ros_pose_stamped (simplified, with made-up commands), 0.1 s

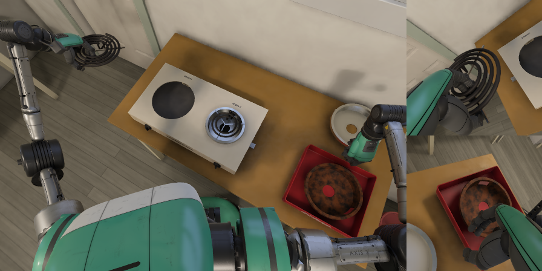R 330 -608 127, 32 -4 -95, -94 7 -32, 30, tips 15 25 124, 24 69 125, 6 69 125, -10 40 66, -22 39 60. L 626 314 313, -10 7 -99, -89 44 12, 28, tips 14 -27 122, 24 -74 124, 6 -64 124, -10 -43 56, -22 -42 51. Base. Camera 129 -112 888, 35 4 -94, -3 -100 -6
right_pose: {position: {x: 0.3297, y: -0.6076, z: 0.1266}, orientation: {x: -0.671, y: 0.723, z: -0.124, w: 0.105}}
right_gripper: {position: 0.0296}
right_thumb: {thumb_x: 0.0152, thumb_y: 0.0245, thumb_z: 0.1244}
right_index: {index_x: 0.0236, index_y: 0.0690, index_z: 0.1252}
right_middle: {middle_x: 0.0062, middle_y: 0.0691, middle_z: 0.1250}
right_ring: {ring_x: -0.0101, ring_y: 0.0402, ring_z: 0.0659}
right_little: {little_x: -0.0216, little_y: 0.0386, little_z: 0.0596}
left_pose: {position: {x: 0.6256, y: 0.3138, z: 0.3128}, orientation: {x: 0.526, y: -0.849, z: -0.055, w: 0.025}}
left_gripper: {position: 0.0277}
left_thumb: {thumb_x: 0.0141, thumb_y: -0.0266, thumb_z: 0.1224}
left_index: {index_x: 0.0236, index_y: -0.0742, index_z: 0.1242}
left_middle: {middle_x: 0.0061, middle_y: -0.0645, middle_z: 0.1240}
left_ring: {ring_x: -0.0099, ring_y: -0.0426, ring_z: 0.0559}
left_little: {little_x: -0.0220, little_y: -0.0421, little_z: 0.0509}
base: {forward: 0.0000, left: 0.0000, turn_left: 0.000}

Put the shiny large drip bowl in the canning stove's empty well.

right_pose: {position: {x: 0.3443, y: -0.6249, z: 0.1309}, orientation: {x: -0.608, y: 0.775, z: -0.142, w: 0.100}}
right_gripper: {position: 0.0297}
right_thumb: {thumb_x: 0.0150, thumb_y: 0.0242, thumb_z: 0.1244}
right_index: {index_x: 0.0236, index_y: 0.0695, index_z: 0.1253}
right_middle: {middle_x: 0.0061, middle_y: 0.0697, middle_z: 0.1251}
right_ring: {ring_x: -0.0103, ring_y: 0.0403, ring_z: 0.0660}
right_little: {little_x: -0.0214, little_y: 0.0385, little_z: 0.0595}
left_pose: {position: {x: 0.6252, y: 0.3136, z: 0.3143}, orientation: {x: 0.526, y: -0.849, z: -0.052, w: 0.024}}
left_gripper: {position: 0.0131}
left_thumb: {thumb_x: 0.0175, thumb_y: -0.0504, thumb_z: 0.1156}
left_index: {index_x: 0.0216, index_y: -0.0547, index_z: 0.1199}
left_middle: {middle_x: 0.0054, middle_y: -0.0580, middle_z: 0.1225}
left_ring: {ring_x: -0.0101, ring_y: -0.0427, ring_z: 0.0557}
left_little: {little_x: -0.0216, little_y: -0.0422, little_z: 0.0510}
base: {forward: -0.0001, left: 0.0001, turn_left: 0.000}
